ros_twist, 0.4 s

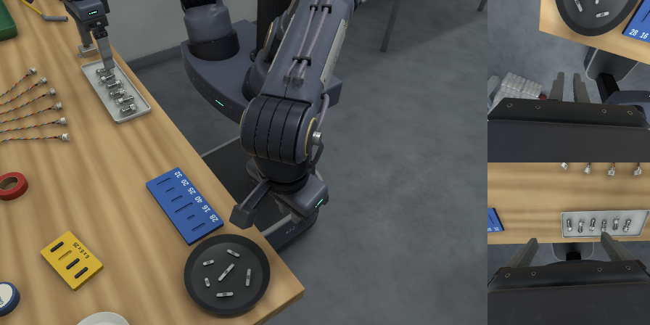R 445 4 991, 0 0 -100, 0 -100 0, 110. L 355 538 926, -26 -5 -97, 15 -99 2, 15. Camera 632 780 1431, -41 -54 -74, -80 60 0

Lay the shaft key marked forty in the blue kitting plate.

right_twist: {linear: {x: 0.000, y: 0.000, z: 0.000}, angular: {x: 0.00, y: 0.00, z: 0.00}}
right_gripper: {position: 0.110}
left_twist: {linear: {x: 0.205, y: -0.035, z: -0.104}, angular: {x: -0.06, y: 0.30, z: 0.17}}
left_gripper: {position: 0.015}
